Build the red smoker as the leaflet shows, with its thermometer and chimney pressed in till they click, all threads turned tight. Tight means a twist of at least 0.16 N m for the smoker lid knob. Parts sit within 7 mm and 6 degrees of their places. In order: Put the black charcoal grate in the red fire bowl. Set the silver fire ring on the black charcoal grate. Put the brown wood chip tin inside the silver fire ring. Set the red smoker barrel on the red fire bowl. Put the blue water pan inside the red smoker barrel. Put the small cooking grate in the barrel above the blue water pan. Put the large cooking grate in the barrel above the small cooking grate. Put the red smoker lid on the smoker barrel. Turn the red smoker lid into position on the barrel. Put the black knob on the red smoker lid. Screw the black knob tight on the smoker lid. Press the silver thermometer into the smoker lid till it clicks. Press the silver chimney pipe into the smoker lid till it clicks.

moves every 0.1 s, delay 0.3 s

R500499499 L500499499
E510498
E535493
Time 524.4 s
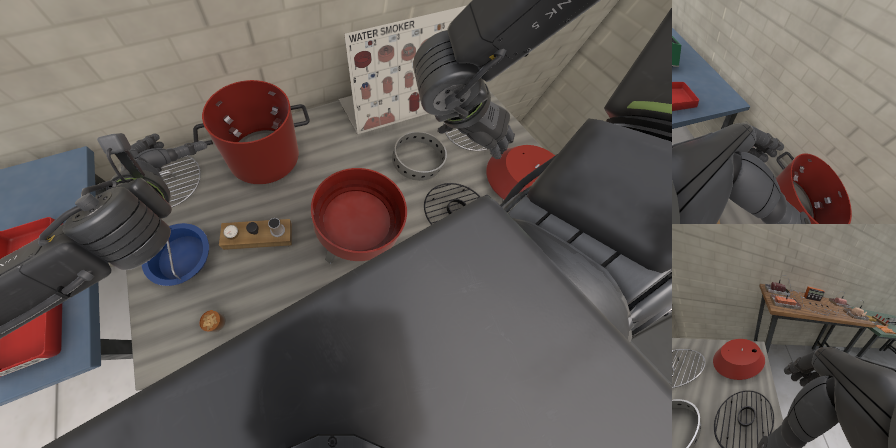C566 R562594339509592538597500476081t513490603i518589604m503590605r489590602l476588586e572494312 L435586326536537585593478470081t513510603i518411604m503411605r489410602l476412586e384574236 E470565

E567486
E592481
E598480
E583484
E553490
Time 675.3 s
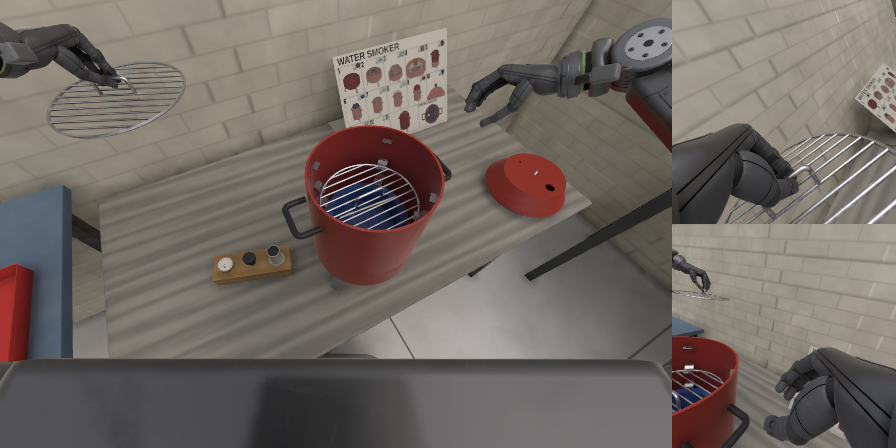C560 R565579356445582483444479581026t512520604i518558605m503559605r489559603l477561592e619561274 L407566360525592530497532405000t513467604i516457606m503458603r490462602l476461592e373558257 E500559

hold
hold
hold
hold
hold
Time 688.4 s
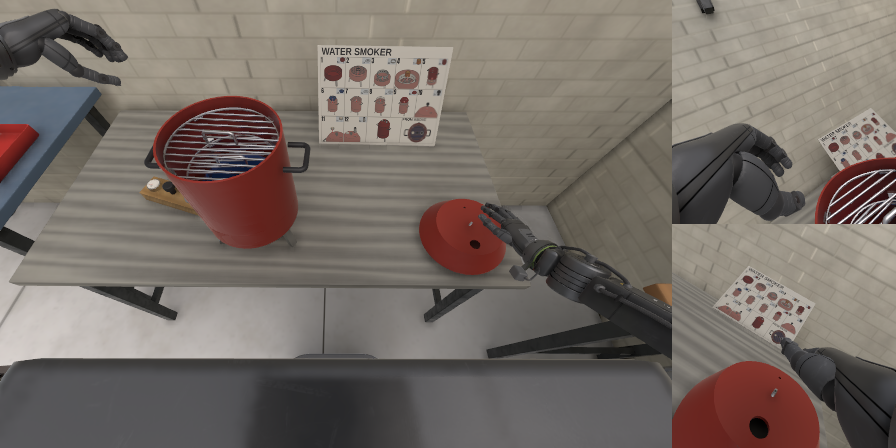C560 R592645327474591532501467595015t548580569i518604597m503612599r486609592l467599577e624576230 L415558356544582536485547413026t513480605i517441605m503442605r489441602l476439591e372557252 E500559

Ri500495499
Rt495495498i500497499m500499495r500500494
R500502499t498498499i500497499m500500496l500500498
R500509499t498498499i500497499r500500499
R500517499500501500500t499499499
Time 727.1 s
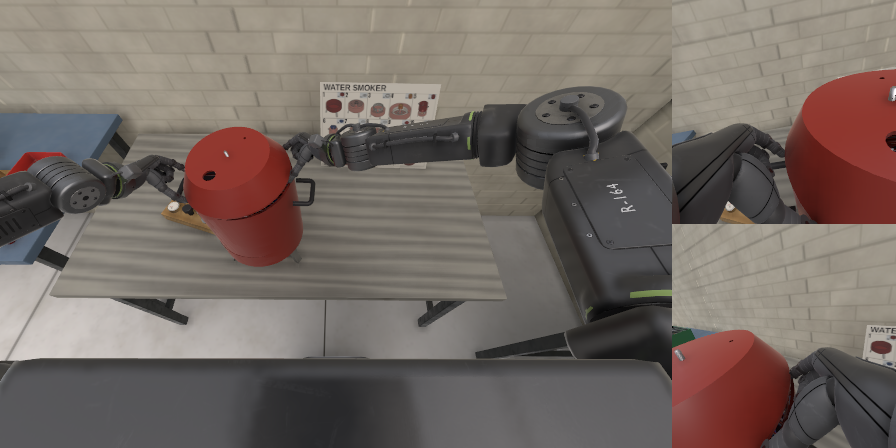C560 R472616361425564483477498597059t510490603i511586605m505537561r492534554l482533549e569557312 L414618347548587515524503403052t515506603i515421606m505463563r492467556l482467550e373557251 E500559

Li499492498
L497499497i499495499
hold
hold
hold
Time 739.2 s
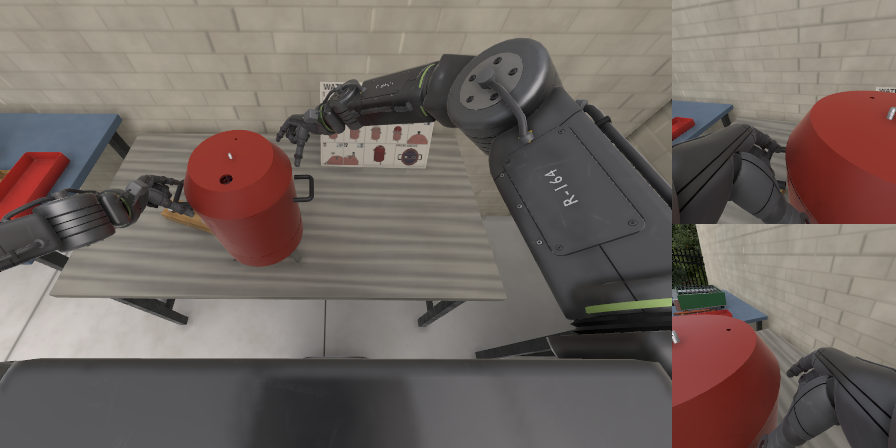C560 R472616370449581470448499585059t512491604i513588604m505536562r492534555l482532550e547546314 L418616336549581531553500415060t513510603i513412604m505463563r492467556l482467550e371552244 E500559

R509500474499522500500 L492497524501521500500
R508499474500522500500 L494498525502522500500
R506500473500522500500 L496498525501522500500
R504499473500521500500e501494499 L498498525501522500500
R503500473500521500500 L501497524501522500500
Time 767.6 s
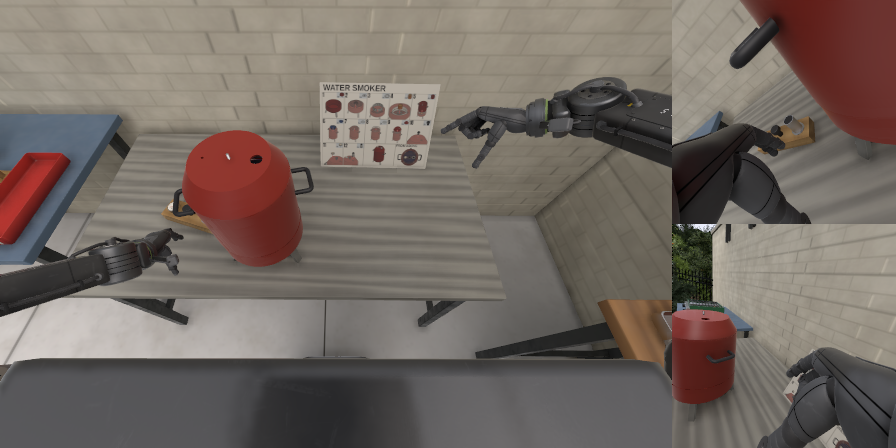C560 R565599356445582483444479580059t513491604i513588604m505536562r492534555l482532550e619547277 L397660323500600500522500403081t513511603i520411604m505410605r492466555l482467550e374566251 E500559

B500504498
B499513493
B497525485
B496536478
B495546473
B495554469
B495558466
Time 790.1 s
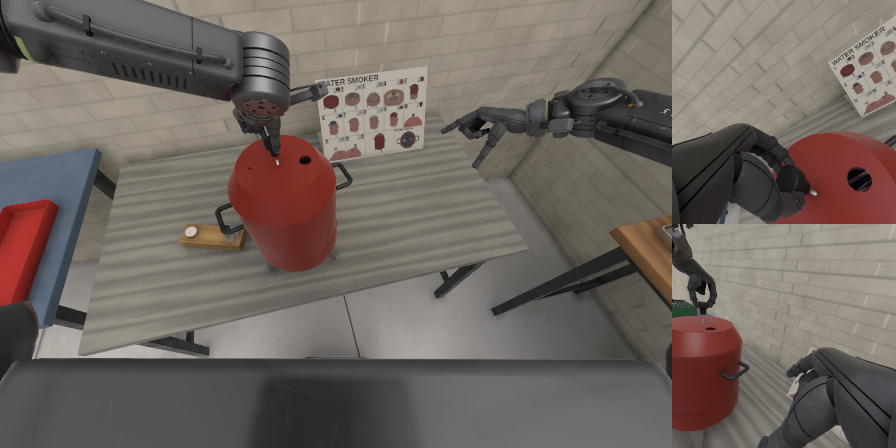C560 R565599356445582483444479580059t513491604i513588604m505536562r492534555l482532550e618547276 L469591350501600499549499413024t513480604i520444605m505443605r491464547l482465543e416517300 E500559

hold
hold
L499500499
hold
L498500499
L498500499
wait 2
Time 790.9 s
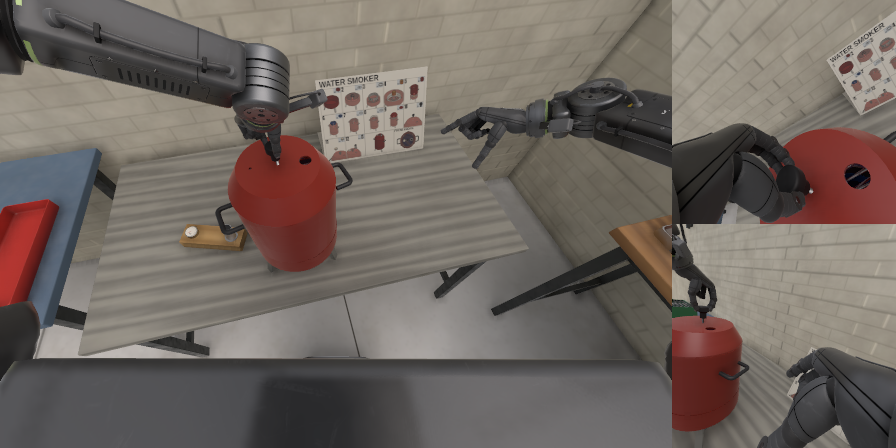C560 R565599355445582483444479580059t513491604i513588604m505536562r492534555l482532550e618547276 L469594350501600498549498413024t513480604i520444605m505443605r491464547l482465543e417516300 E500559

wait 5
L499502499
L499504499
L499506498
L499499499
L499499499
hold
hold
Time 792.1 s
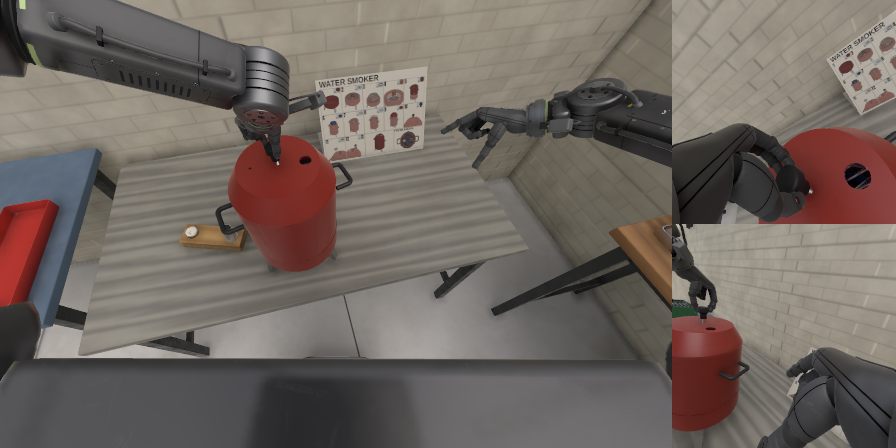C560 R565599356445582483444479580059t513491604i513588604m505536562r492534555l482532550e618547277 L469595350501600499549498413024t513480604i520444605m505443605r491464547l482465543e417517301 E500559

hold
hold
hold
hold
hold
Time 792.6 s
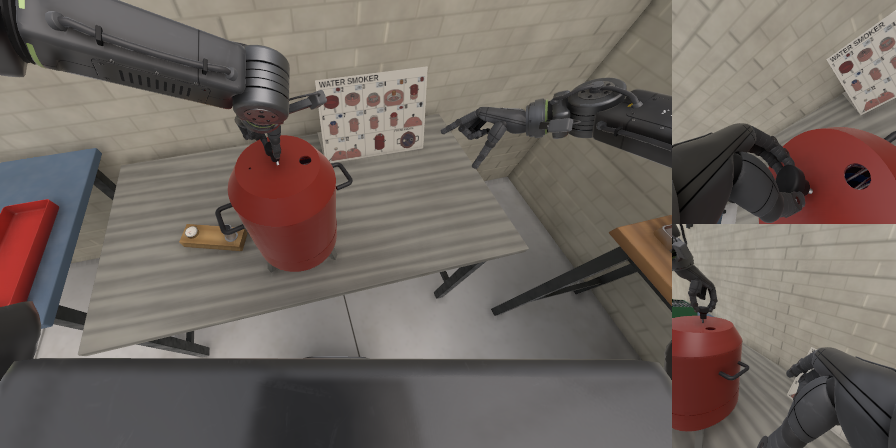C560 R565599356445582483444479580059t513491604i513588604m505536562r492534555l482532550e618547276 L469594350501600498549498413024t513480604i520444605m505443605r491464547l482465543e417517301 E500559

hold
hold
hold
L499501498
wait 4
L499499499
L498499498
hold
L498498500
L499498501
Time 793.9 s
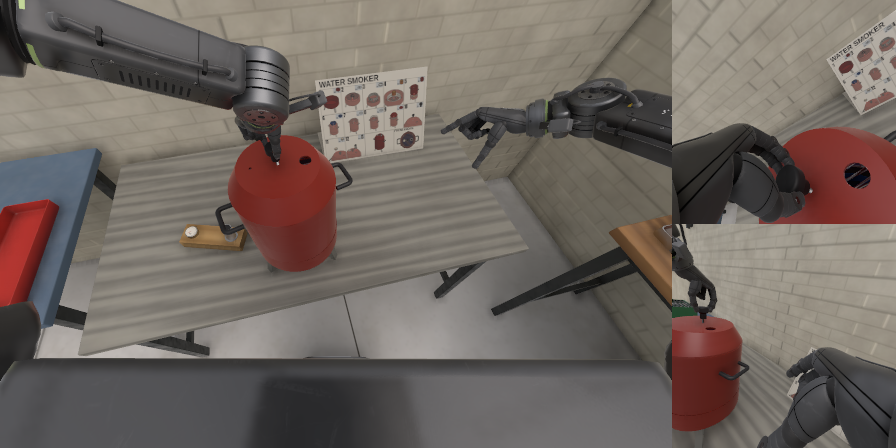C560 R565599356445582483444479580059t513491604i513588604m505536562r492534555l482532550e618547277 L469594350501600498549498413024t513480604i520444605m505443605r491464547l482465543e417517301 E500559

L499499500
L500501499
hold
L499501499
L499502499
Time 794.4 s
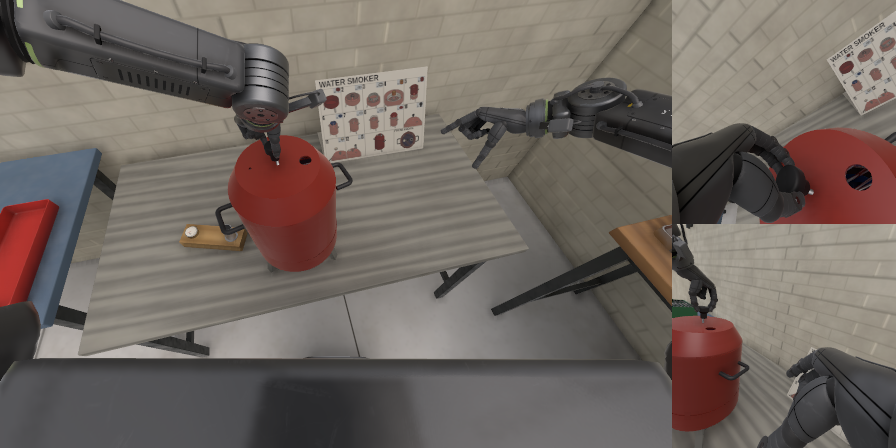C560 R565599355445582483444479580059t513491604i513588604m505536562r492534555l482532550e618547276 L469594350501600498549498413024t513480604i520444605m505443605r491464547l482465543e417517301 E500559

hold
L498501498
L498500498
L500499499
L501499499
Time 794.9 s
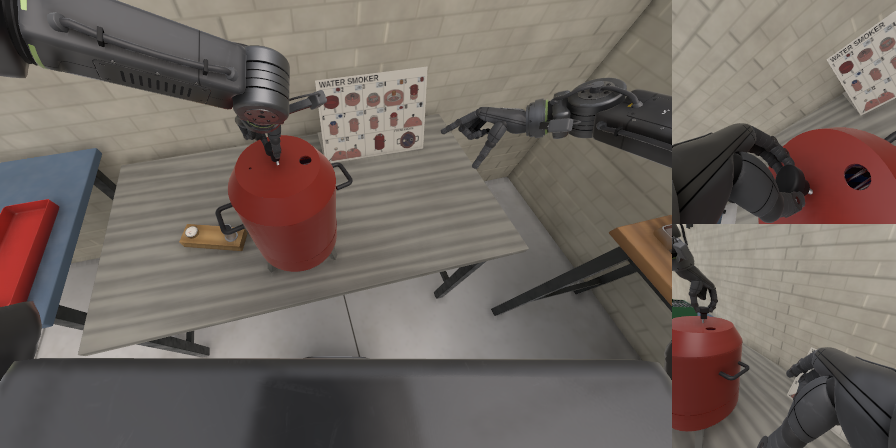C560 R565599356445582483444479580059t513491604i513588604m505536562r492534555l482532550e618547277 L469594351501600498549498413024t513480604i520444605m505443605r491464547l482465543e417517301 E500559

hold
L500498496
L499498496
L498499497
L498501498
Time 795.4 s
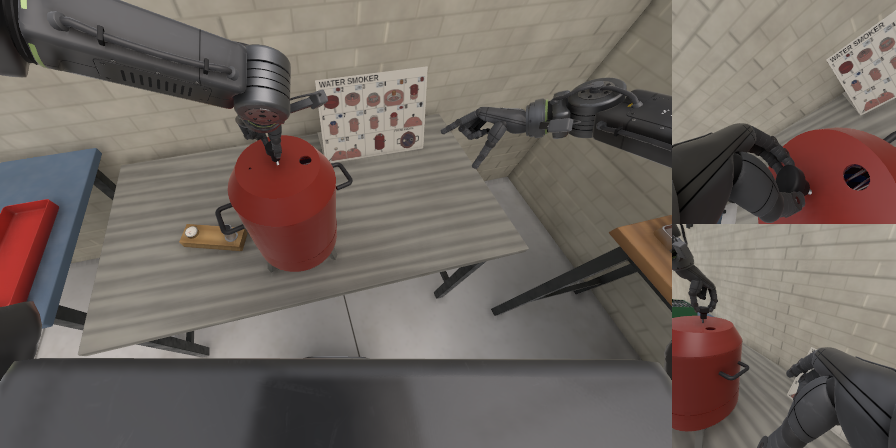C560 R565599356445582483444479580059t513491604i513588604m505536562r492534555l482532550e618547276 L469594350501600498549498413024t513480604i520444605m505443605r491464547l482465543e417517301 E500559

hold
L499502499
hold
L499502499
hold
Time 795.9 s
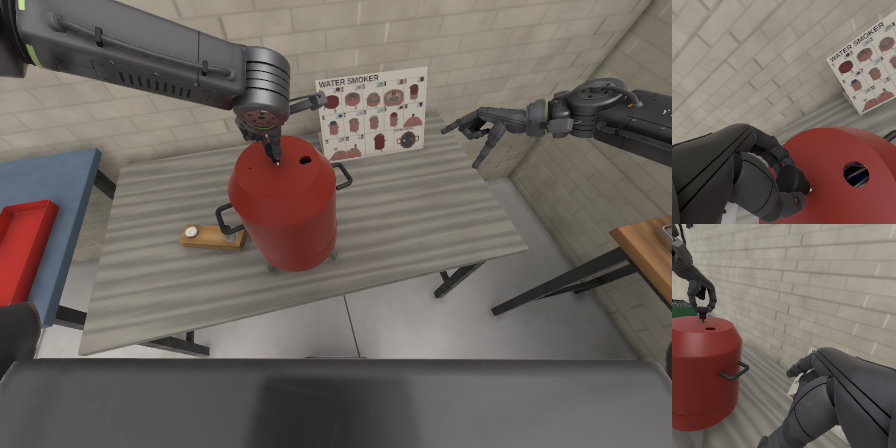C560 R565599356445582483444479580059t513491604i513588604m505536562r492534555l482532550e618547276 L469594350501600498549498413024t513480604i520444605m505443605r491464547l482465543e417517301 E500559

L499502498
hold
L499502499
hold
L498501499
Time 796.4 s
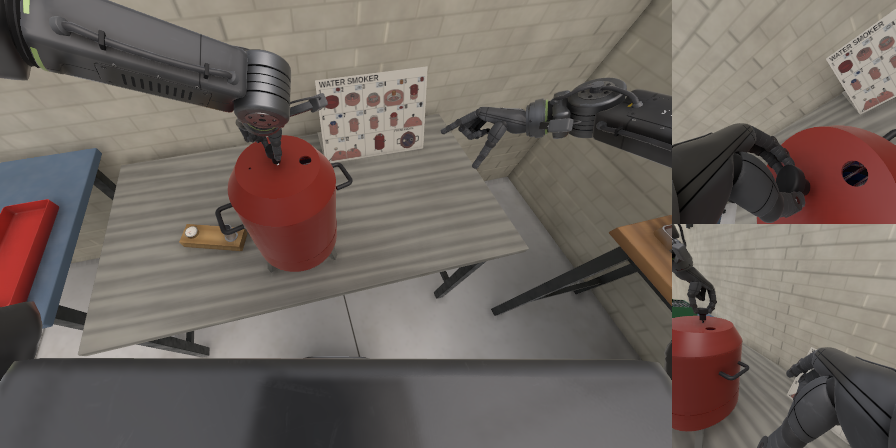C560 R565599355445582483444479580059t513491604i513588604m505536562r492534555l482532550e618547276 L469595350501600498549498413024t513480604i520444605m505443605r491464547l482465543e417518301 E500559

L498501498
L498502498
L499502499
L499502499
hold
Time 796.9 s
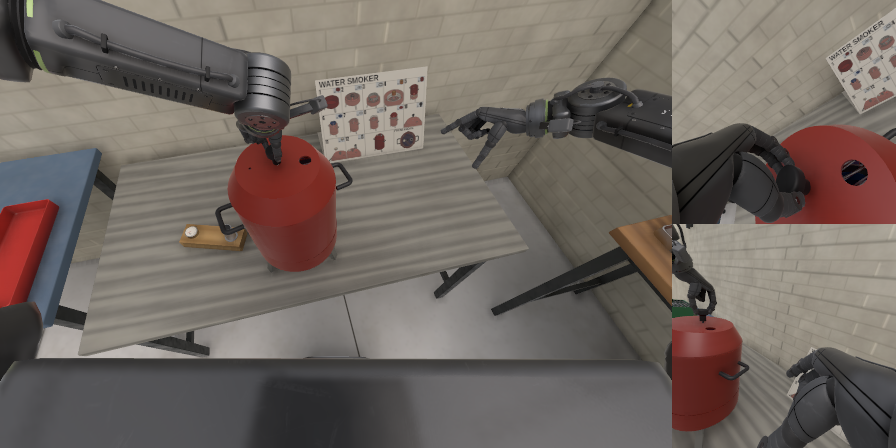C560 R565599355445582483444479580059t513491604i513588604m505536562r492534555l482532550e618547276 L469596350501600498549498413024t513480604i520444605m505443605r491464547l482465543e417518301 E500559

L498501499
L499502499
hold
L499503499
hold
L498502498
L498501498t500485496m500505499
hold
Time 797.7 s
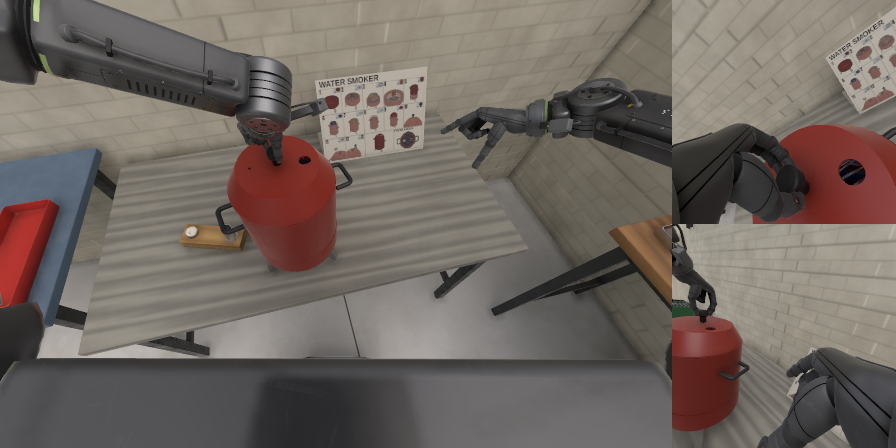C560 R565599356445582483444479580059t513491604i513588604m505536562r492534555l482532550e618547277 L469597350501600499549498413024t513481604i520444605m505444604r491464547l482465543e417519302 E500559

L499501499
L498500499
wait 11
L499500499500503500500
L499500499500508500500
L499500499500515500500
L499500499500522500500
L499500499500527499500
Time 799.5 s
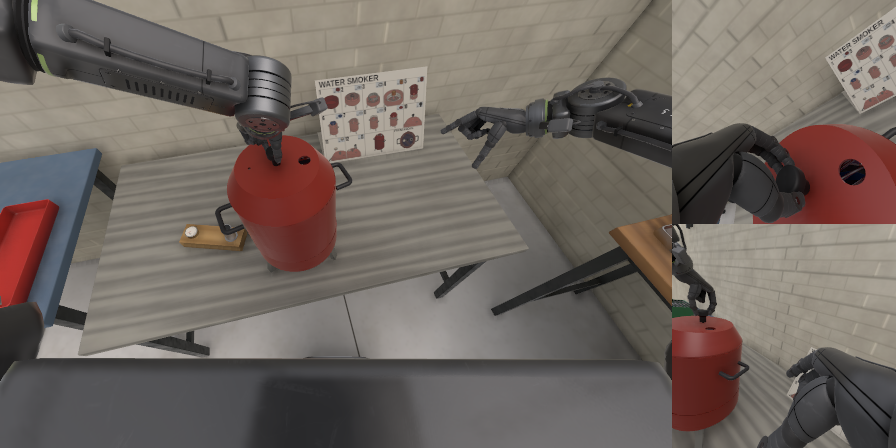C560 R565599356445582483444479580059t513491604i513588604m505536562r492534555l482532550e618547277 L469597350501600498547498412024t513480604i520444605m505443605r491464547l482465543e417519301 E500559

L499500500500529499500
L499500500500530499500
L499500500500531500500
L499500500501531500500
L500500500501531500500
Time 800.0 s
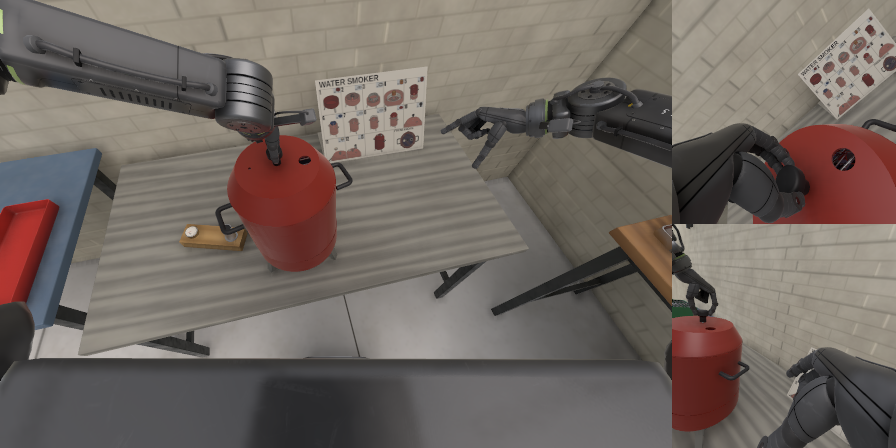C560 R565599356445582483444479580059t513491604i513588604m505536562r492534555l482532550e618547277 L469597350501600498516498401024t513480604i520444605m505443605r491464547l482465543e409520298 E500559

L500500500500531499500
L500500500500531499500
L500501500500531499500
L500501500500531500500
L500500500500530500500
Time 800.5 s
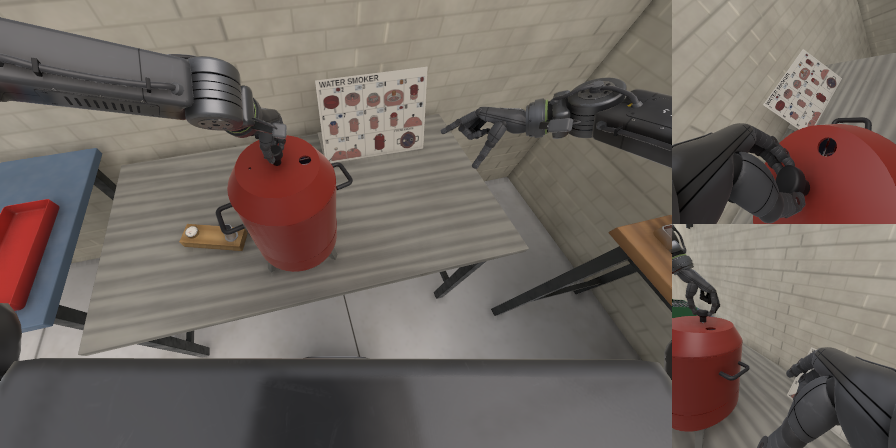C560 R565599356445582483444479580059t513491604i513588604m505536562r492534555l482532550e618547277 L470597350500600498475498403024t513481604i520444605m505444605r491464547l482465543e402523295 E500559

L500500500500530500500
L500501500500531499500
L501501500500531499500
L501501499500531499500
L501500499500531500500
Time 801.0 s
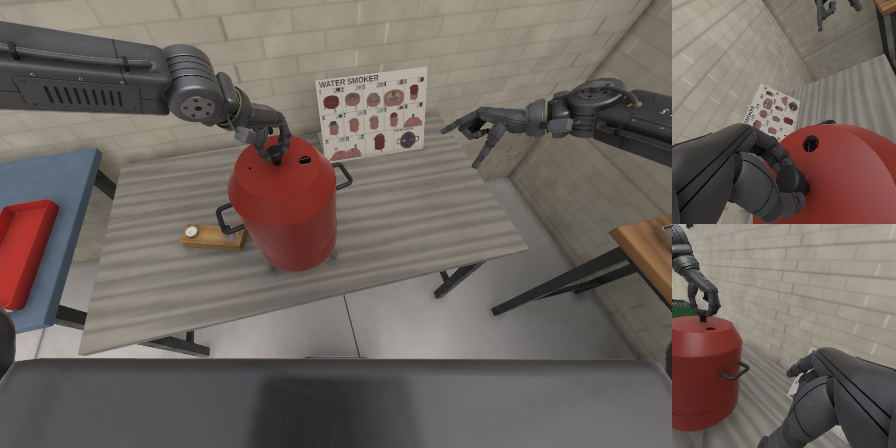C560 R565599356445582483444479580059t513491604i513588604m505536562r492534555l482532550e618547277 L470597350498600498436497423024t513481604i520444605m505444605r491464547l482465543e399525292 E500559

L501500499500531500500
L501501499500531500500
L501501499499531499500
L501501498499531499500
L501501498499531499500
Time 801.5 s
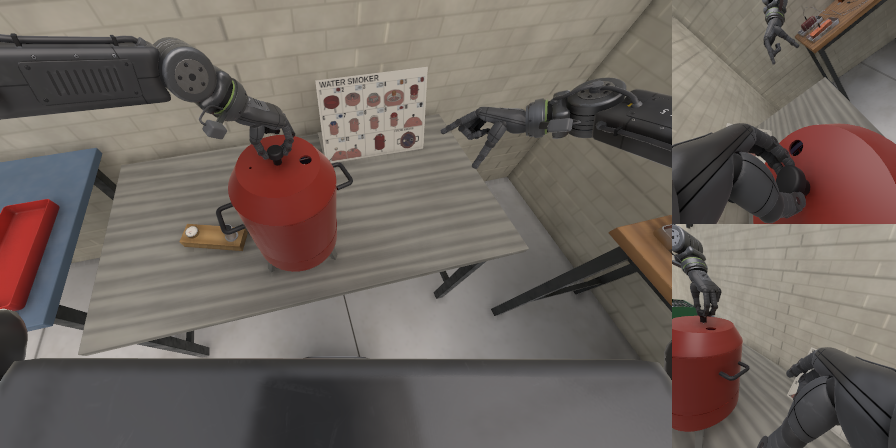C560 R565599356445582483444479580059t513491604i513588604m505536562r492534555l482532550e619547277 L470597350498600499409498459024t513481604i520444605m505444605r491464547l482465543e397534294 E500559

L501500498500532500500
L501500498500532500500
L501501498500531500500
L501501497499529500500
L502500497499525500500
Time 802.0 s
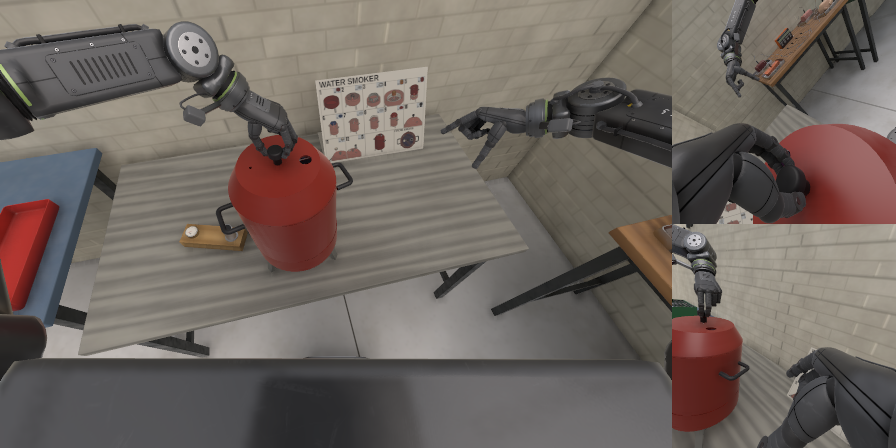C560 R565599356445582483444479580059t513491604i513588604m505536562r492534555l482532550e619547277 L470597350498600500400498503024t513481604i520444605m505444605r491464547l482465543e400542298 E500559

L502500498499519500500
L501500498i499505499
hold
hold
hold
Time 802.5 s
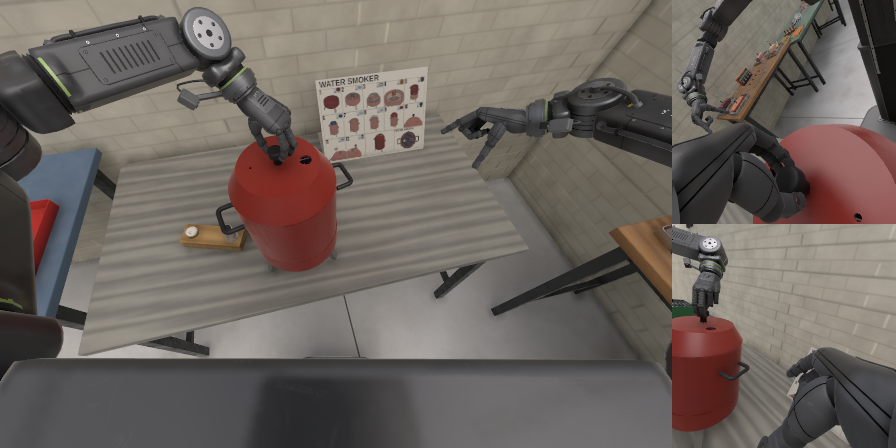C560 R565599356445582483444479580059t513491604i513588604m505536562r492534555l482532550e619547276 L470597350498600501409498540024t513481604i520444605m505444605r491464547l482465543e407545303 E500559

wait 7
L500499499500500500500t499490498i500504499m500503499
Lt500498500i500501500m500501500
Lt500501500i500499500m500499500
Lt500501500i500498500m500499500
Lt500502500i500498500m500498500
L499500498t500502500i500497500m500497500
Lt499506500i500493500m500493500r500500501l500500501
Lt499504500m500493500r500500503l501502502
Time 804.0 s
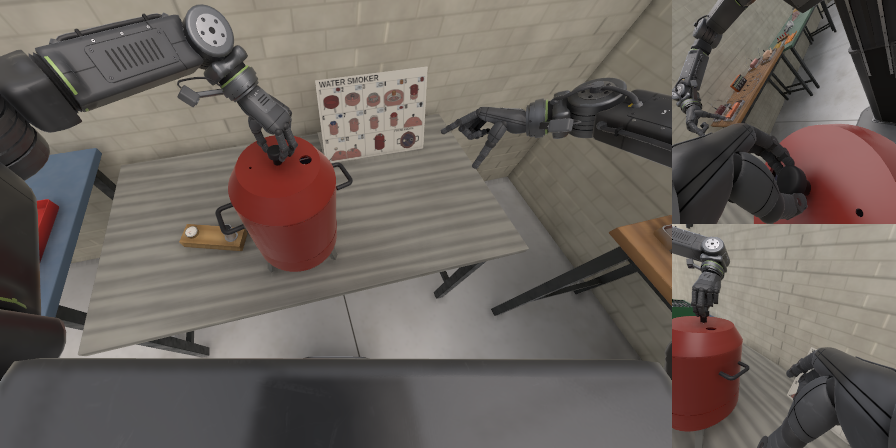C560 R565599355445582483444479580059t513491604i513588604m505536562r492534555l482532550e618547276 L470597350498600501410498544028t514483604i520442605m505443605r491464547l482465543e407545303 E500559

Lt499502500r500501504l500502504
Lr500503504l500501503
L499499499500497500500t500499500r500502504
L500498498500486502500r500501504l501500501
L500498497501472504500l501500501
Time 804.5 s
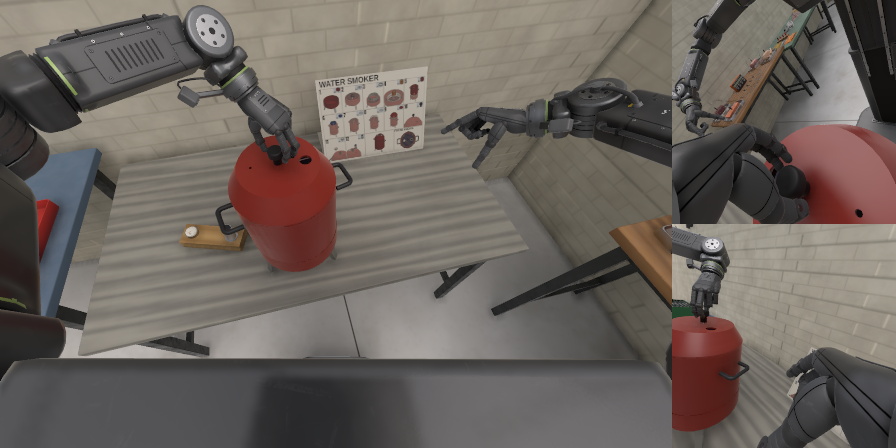C560 R565599355445582483444479580059t513491604i513588604m505536562r492534555l482532550e618547276 L470597350498600501410498544040t513488605i520435605m505435605r492465551l482467546e407546303 E500559

L500498497501456507500l500500501e480484485
L500498498501444509500l500500501
L501499499500438510500l500500501e490467487
L502499500498435510500l500500501
L501499501495434509500l500500502e512460498
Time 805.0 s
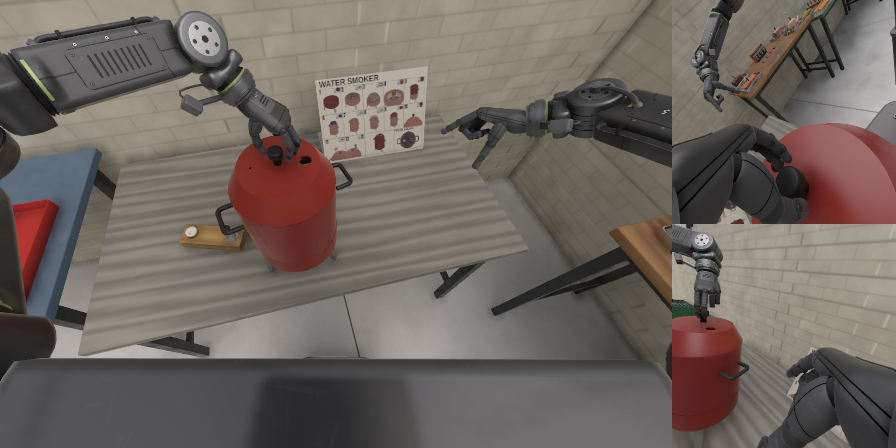C560 R565599355445582483444479580059t513491604i513588604m505536562r492534555l482532550e618547276 L470597349492600499401492510040t513487605i520435605m505434605r492466555l482467548e403543300 E500559

L501499502494433507500
L499499501496433504500
L498499501498433502500
L496499500500433501500e517486506
L496499499500433500500t500496500i500504500m500504500e518491508
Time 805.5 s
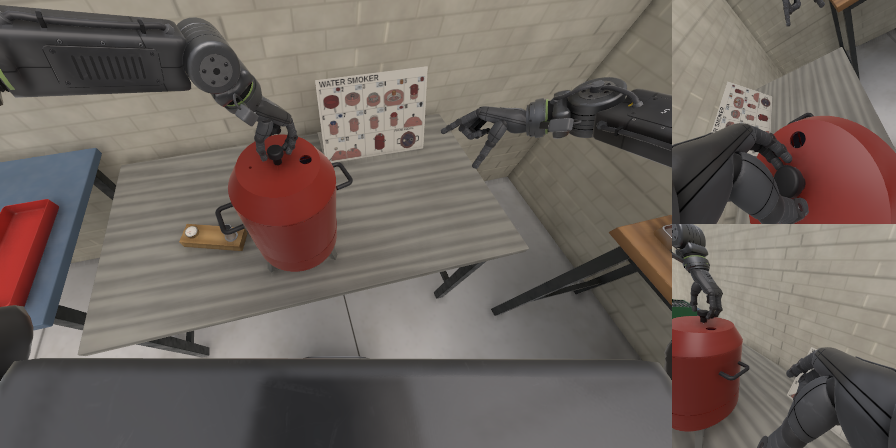C560 R565599356445582483444479580059t513491604i513588604m505536562r492534555l482532550e618547276 L470597350485597482435476428040t513487605i520435605m505434605r492466555l482467550e403528297 E500559

L496499499501433500500t500495500i500505500m500505500e523492510
L497499499501435500500t500495500i500505500m500505500e526492511
L498499498501444500500t500495500i499500500m500499500
L498499497500457500500t500496500m500499500
L498499497500474500500t500496500
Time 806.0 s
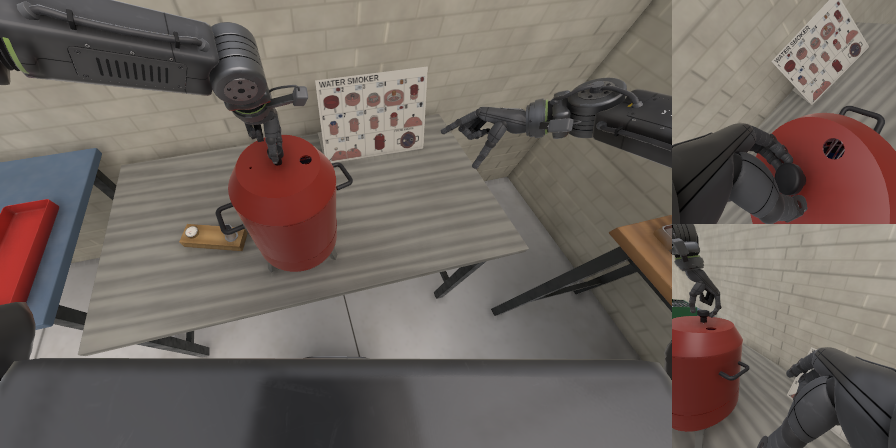C560 R565599356445582483444479580059t513491604i513588604m505536562r492534555l482532550e618547276 L470597350506597476523475406033t513483605i521438605m505438605r492466555l482467550e411521299 E500559

Lt500496500
Lt500495500
L499500499t500496499i500503500m500503500
Lt501489497i500507499m500506499r500500498l501500498
Lt502481494i499511498m500510497
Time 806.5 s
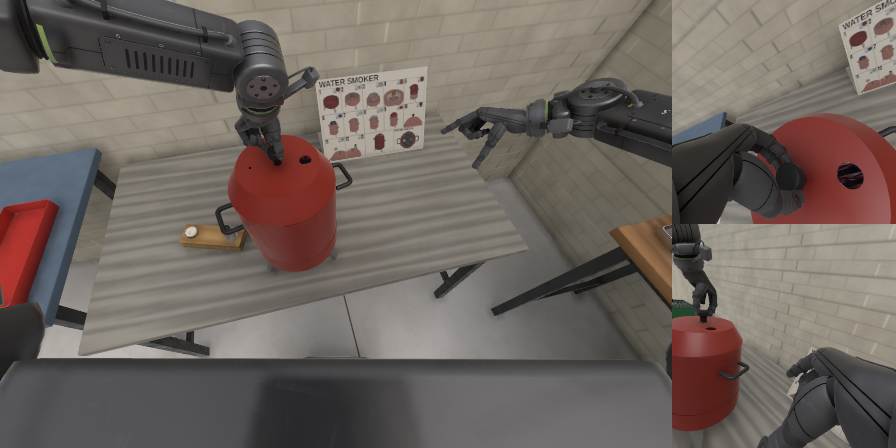C560 R565599355445582483444479580059t513491604i513588604m505536562r492534555l482532550e618547276 L470596350517597482564475427029t513478605i520437606m505437605r492466555l482467550e417519302 E500559

Lt502480493i499511497r500500497
Lt502479493i499511498m499510497l501500498
Lr500500498
L499499499500505500500i498511498r500500498l500500498
L498500501500515500500r500500498l500500498
L498500501500529500500e489502496
L499500501500544500500r500500498l500499498
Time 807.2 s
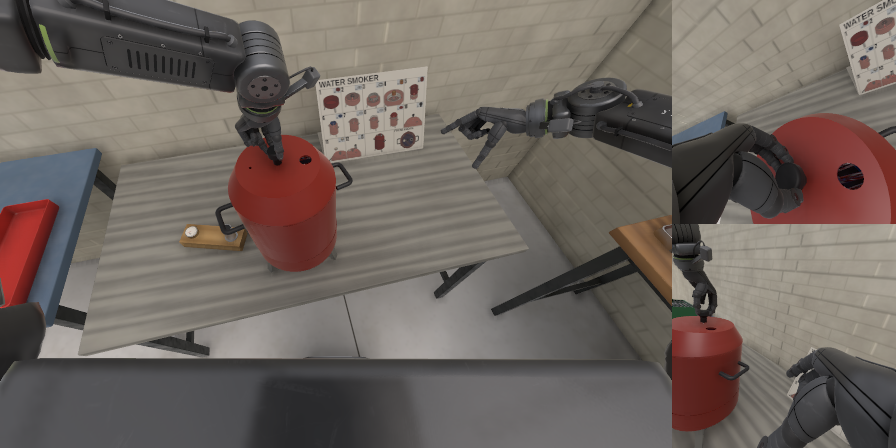C560 R565599356445582483444479580059t513491604i513588604m505536562r492534555l482532550e618547276 L470596350516597482564476427025t513477604i520439605m505439605r492466552l483467547e418519302 E500559

L500500500500555500500
L500500500500560500500e477511491
L501500500500562500500r500499499l500499499
L501500499501563500500
L501500499501563499500
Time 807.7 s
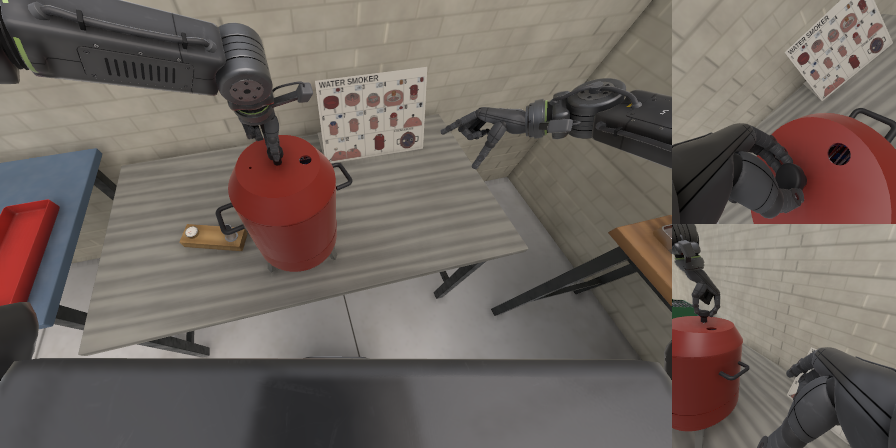C560 R565599356445582483444479580059t513491604i513588604m505536562r492534555l482532550e618547277 L470597350504597476518475405025t513477605i519439605m504440605r492467549l482466544e412521300 E500559

L501500498500563499500e488522500
L501500498500563500500t500479493m501508498r500499499l500500499
L501500497500563500500
L501500497500563499500e504523509
L501500496500563499500
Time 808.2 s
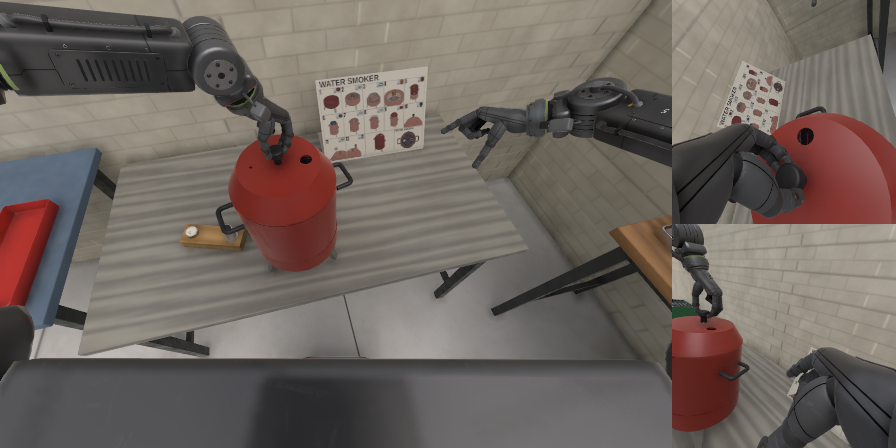C560 R565599356445582483444479580059t513491604i513588604m505536562r492534555l482532550e619547277 L470597350482597483430475433025t514477605i519439605m504440605r492465548l482465543e404529298 E500559

L501500496500564499500
L500500495500564500500e520513515
L500500495500560500500t500488497i500506499m500505499r500499500e524502515
L500500495500551500500t500499500i500501500m500501500r500499500e524495513
Lt501501500i500499500m500499500r500501500
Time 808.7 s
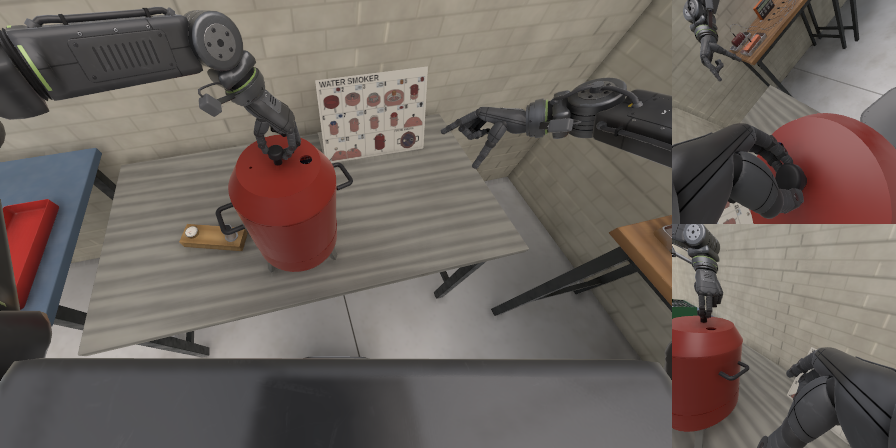C560 R565599355445582483444479580059t513491604i513588604m505536562r492534555l482532550e619547276 L470597350476597502403476506025t513477605i519440605m505440605r492465547l482465543e405537301 E500559

L499500497500504501500t501501500i500498500m500498500r500501500
L499500499500476501500t500500499i500497500m500497500
L499500501500453501500t500501500i500496500m500497500e487491491
L499499502500438500500t500507500i500495500m500495500r500500502l500501502
L499499502500431499500t500507500i500497500m500497500r500501505l501501504e486478486
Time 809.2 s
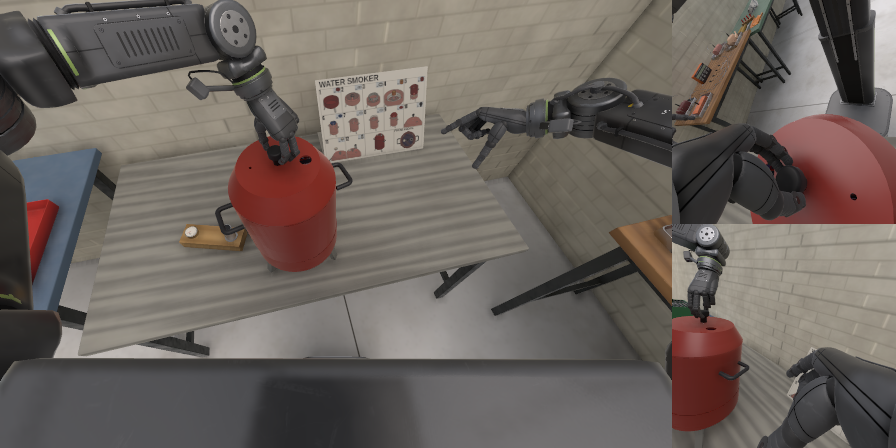C560 R565599355445582483444479580059t513491604i513588604m505536562r492534555l482532550e618547276 L470597349479597512417476550030t513481605i520438606m505438605r492465547l482465543e411537304 E500559

L499499501501429499500t500505500i500499500m500499500r500501504l500501503
L499499501501429499500t500501500
L499499500500429499500r500500502l501501502e501477492
L498499500500428499500l501501503e503488497
L498499500501428499500
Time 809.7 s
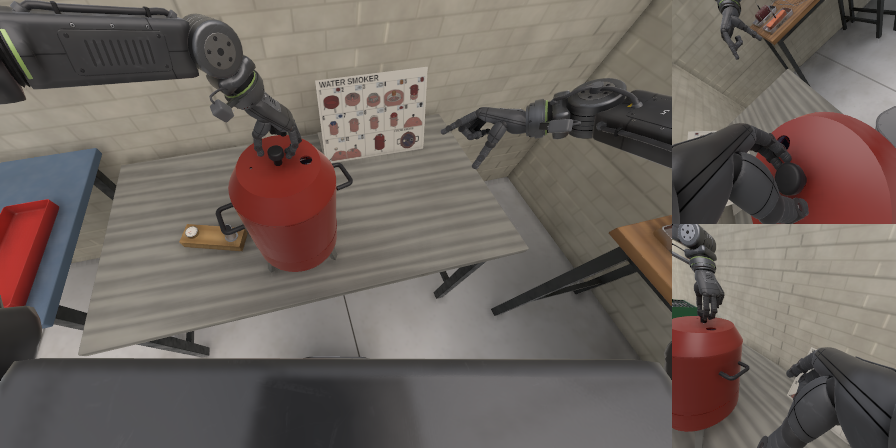C560 R565599355445582483444479580059t513491604i513588604m505536562r492534555l482532550e619547276 L470597350476597491410475465041t512487605i520434606m505434605r492466552l482467546e406530299 E500559

L497499501501427499500r500500502
L497499500501428499500t500494500i500505500m500505500r500500502l500500502
L497499500501428500500
L497499499501433500500i500505500m500505500
L497499498501442501500t500494500i500506500m500505500
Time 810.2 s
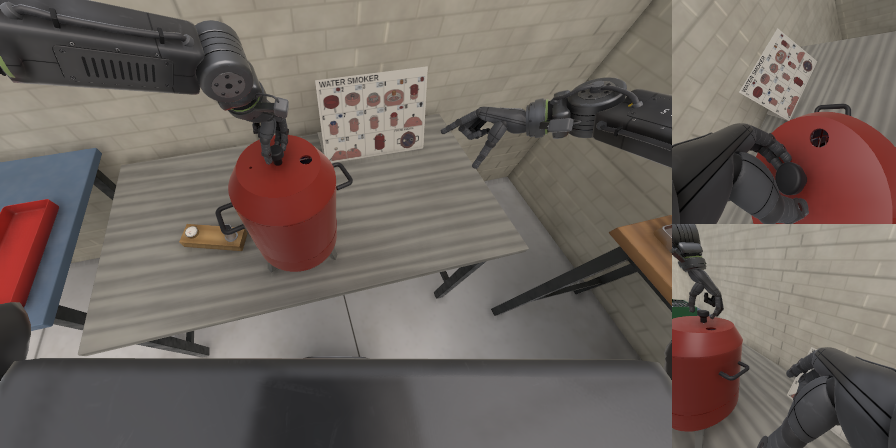C560 R565599356445582483444479580059t513491604i513588604m505536562r492534555l482532550e618547276 L470597350496597475484475405040t512487605i520434606m505434605r492466554l482468549e408522298 E500559

L498499498500457501500i500506500m500505500
L498500498500475501500t500500499i500501500m500505500
L498500498500489500500t502494499i500503499m500502499
Lt503485497i499507498m500505498r500500499l500499498
Lt504478494i499510498m500508497r500500497l501500498
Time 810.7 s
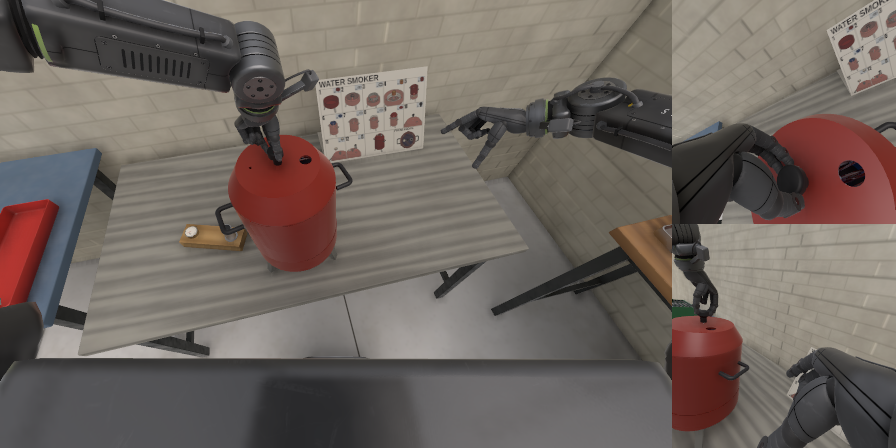C560 R565599356445582483444479580059t513491604i513588604m505536562r492534555l482532550e618547276 L469597350515597481560476424027t511481605i520441606m505442606r492466555l482468550e417519301 E500559

Lt504476492i498511497m500509496l501500498
Li498512497m500510497l501500498
Lr499500498l500500498
Lm499510497r499500498l500500498
Lt504477493r500500498l500500498
L500500499500507500500
